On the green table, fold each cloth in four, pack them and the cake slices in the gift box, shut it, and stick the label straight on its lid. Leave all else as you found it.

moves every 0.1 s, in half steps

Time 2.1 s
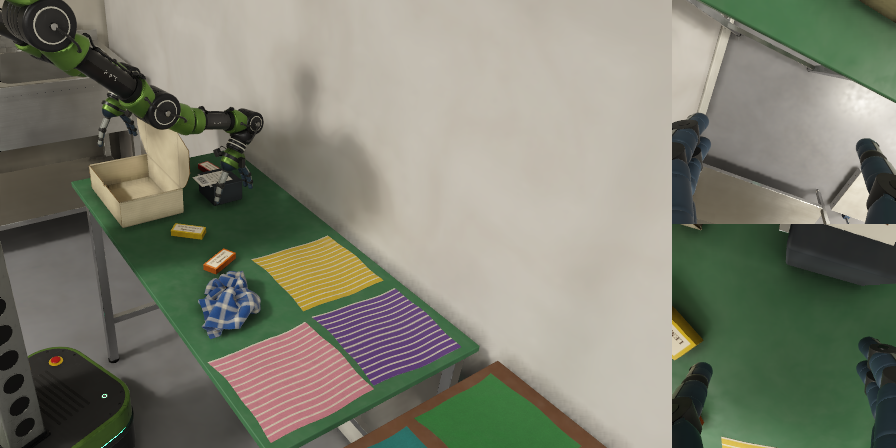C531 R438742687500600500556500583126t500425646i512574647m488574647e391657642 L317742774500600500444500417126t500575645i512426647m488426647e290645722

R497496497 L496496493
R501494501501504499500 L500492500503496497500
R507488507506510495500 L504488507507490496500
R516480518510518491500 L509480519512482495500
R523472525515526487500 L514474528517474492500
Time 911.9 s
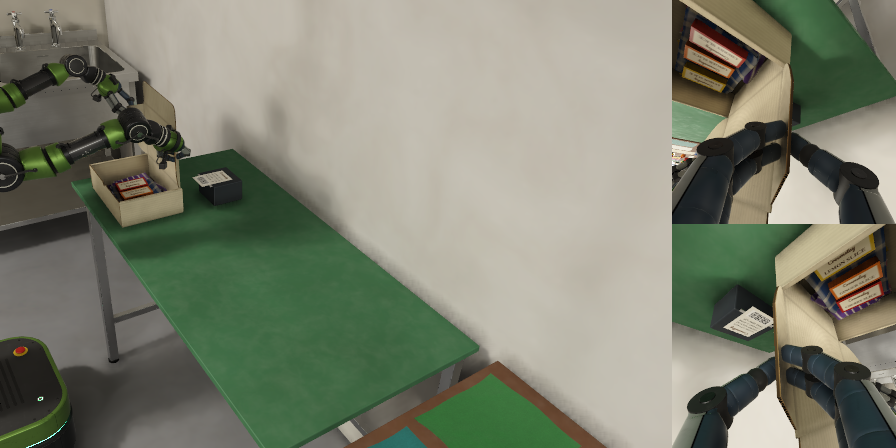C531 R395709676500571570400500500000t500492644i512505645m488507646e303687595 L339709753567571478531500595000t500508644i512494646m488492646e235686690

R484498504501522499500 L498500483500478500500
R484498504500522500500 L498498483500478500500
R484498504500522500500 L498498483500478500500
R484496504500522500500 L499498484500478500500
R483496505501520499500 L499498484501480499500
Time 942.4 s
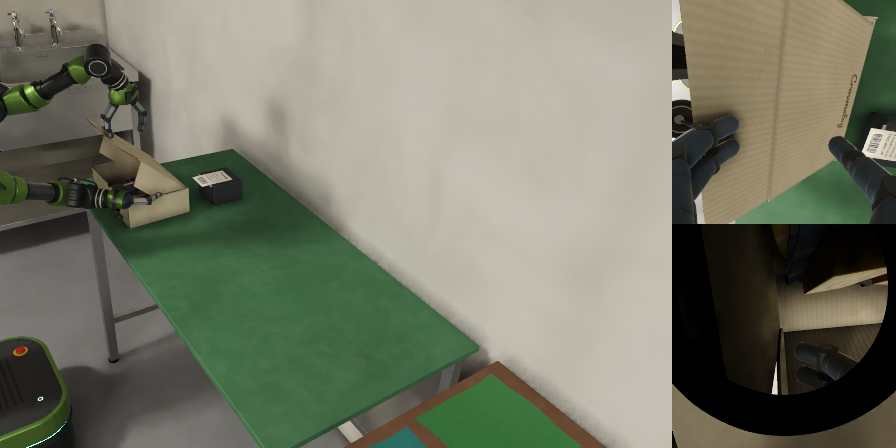C531 R377742676577510563436500577019t500481646i512518647m488517647e287689591 L352699696496600497577505564080t500549645i512452647m488452647e262678678

L490510492
Li500498500
L496502498
hold
Ri500500499
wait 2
R499502499t500506500i500496500m500495500
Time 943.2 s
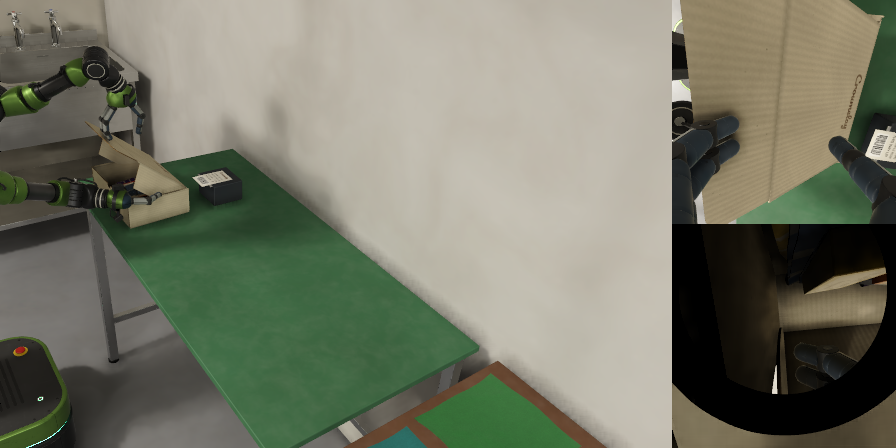C531 R377742676577510563436500577019t500481646i512517646m488517647e287689591 L351701695496600497577505564080t500549645i512452647m488452647e261679677

Ri500497501
R499504499t500506500i500497501m500495500
Rt500506500i500496501m500495500
Rt500506500i500495500m500495500
Rt500506500i500494500m500495500
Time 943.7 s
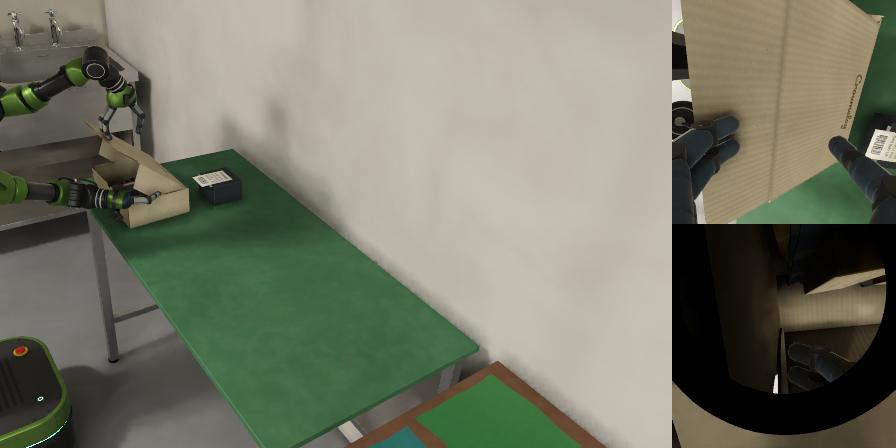C531 R377742675577510563436500577005t500489647i512512647m488510647e287689591 L351701695496600497577505564080t500549645i512452647m488452647e261679677

R497504500t500501499i500494500m500495500
Ri500494500m500495500
Rt500508497i500496498m500497498
Rt500519492i500491495m500490495 Li500498500
Rt500528485i500485491m500484491
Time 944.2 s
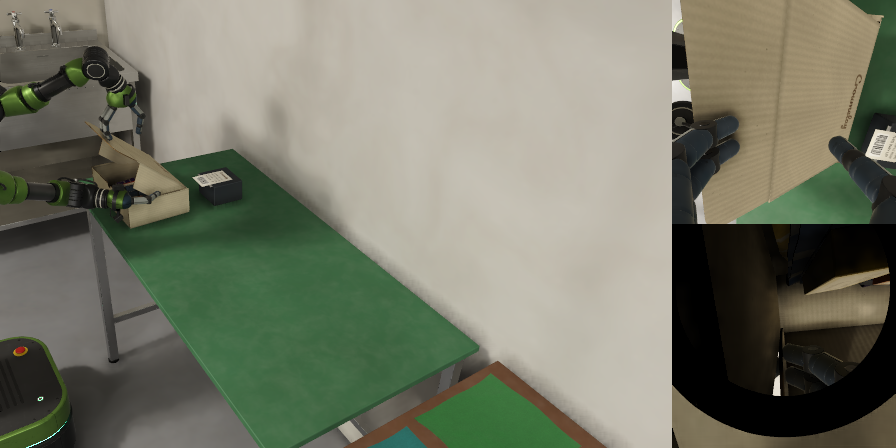C531 R377742676577510563436500577000t500492646i512507646m488507646e287689591 L351701695496600497577505564080t500549645i512452647m488452647e261679677

Rt500528483i500482490m500480489
Ri500481490
Rt500526484
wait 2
L496500498
L493502498
L492504497502500496500
L489506494503500494500
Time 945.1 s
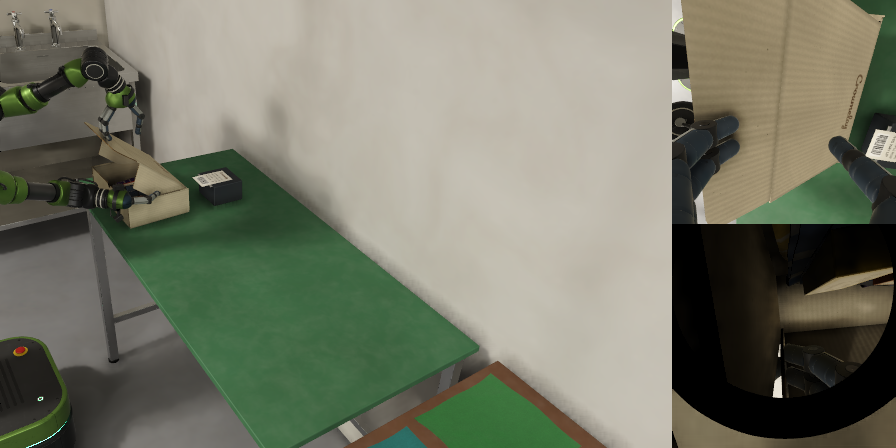C531 R377742676577510563436500577000t500493645i512507646m488506646e287689591 L350701694497600497577504564080t500549645i512452647m488452647e260679677

L488508492505500493500
L488510492505498493500
L488512492508498490500
L488512492509500489500
L486514491510500488500
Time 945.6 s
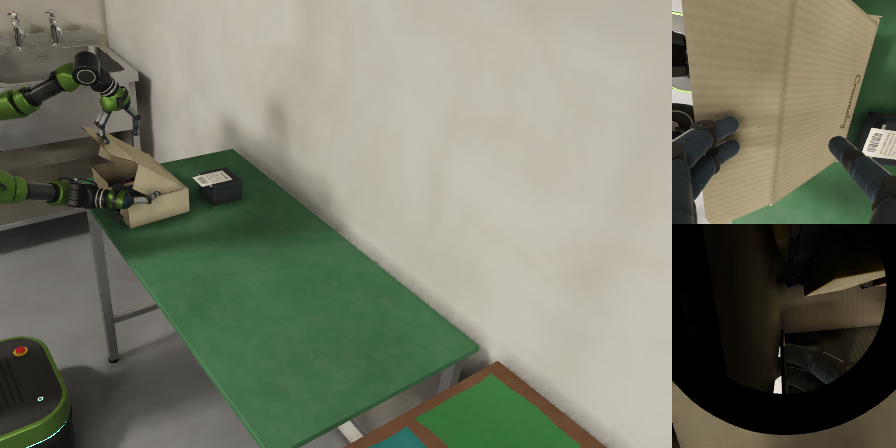C531 R377742676577510563436500577000t500493645i512507646m488506646e287689591 L348703693503600502577496564080t500549645i512452646m488453647e255682676

L489514491512500486500
L488516492512500486500m500499500
L490518492513500485500
L490518492512500484500
L490520492512500484500
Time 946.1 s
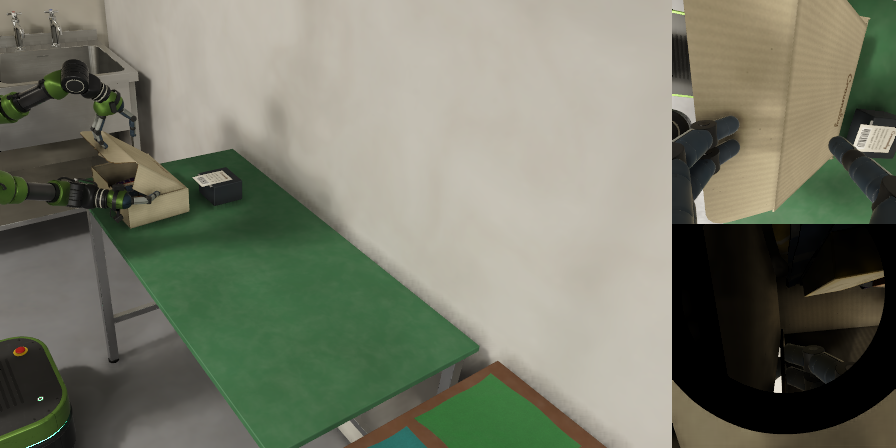C531 R377742676577510563436500577000t500493645i512507646m488506646e287689591 L347704692512599510576485563080t500549645i512452646m488453646e247685674

L492520494511500485500
L492520494512500486500m500498500
L493518495510500488500i500497501
L493516495509500489500
L496512498506500492500
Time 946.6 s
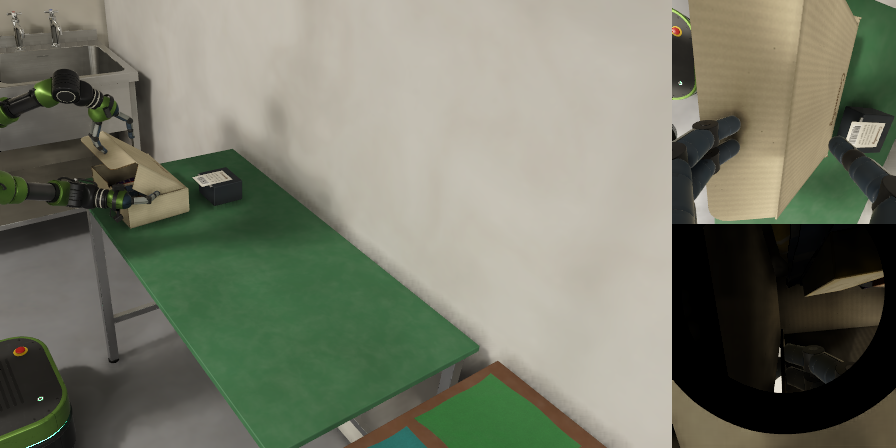C531 R377742676577511563436500577000t500493645i512507646m488506646e287689591 L346707691521596517574473562079t500549645i512454647m488452646e240687673

hold
Li500495500
hold
hold
L496506498i500495500m500500501
L496508498503500497500i500494500
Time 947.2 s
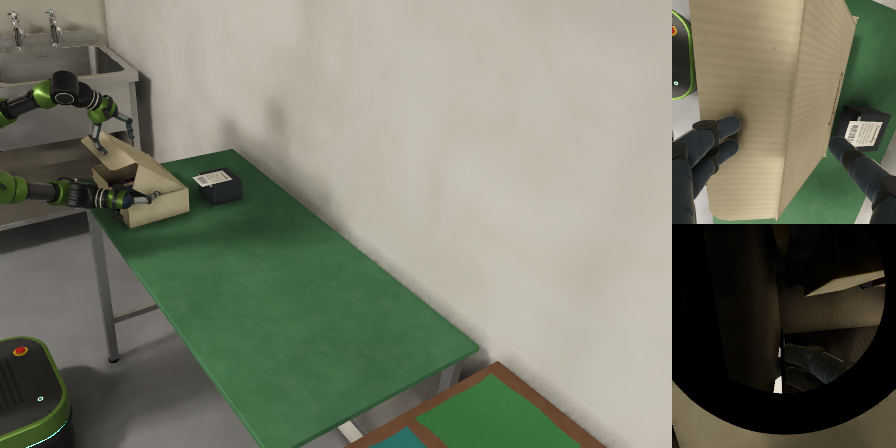C531 R377742676577511563436500577000t500493645i512507646m488506646e287689591 L346708691522596518574472561080t500549645i512453647m488452647e239687672

L494512497
L494516497504500496500m500499500
L494518497506500495500
L494518497506500492500i500499500
L494520497506498492500m500496500
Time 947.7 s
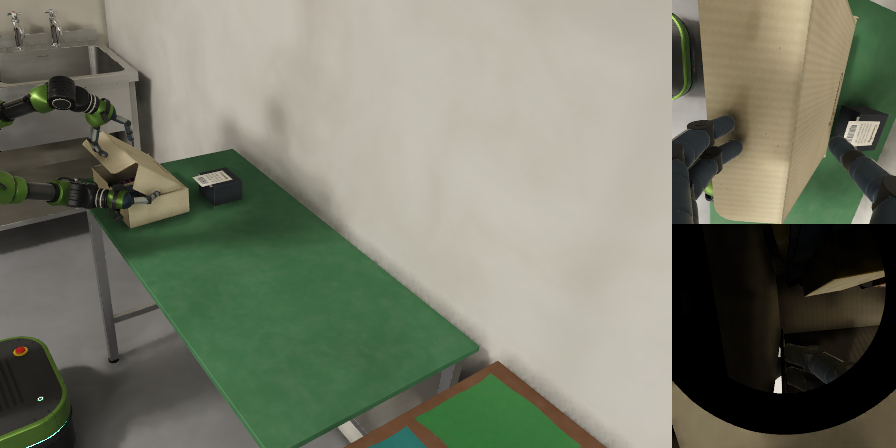C531 R377742676577511563436500577000t500493645i512507646m488506646e287689591 L345710690525595521573467561080t500549645i512449647m488455646e236688672

L496520498506500492500i500501500m500495500
L499520499507500493500i500503500m500494500
L500520500507500493500m500494500
L500520500507500493500i500503500m500494500
L500520503507500493500
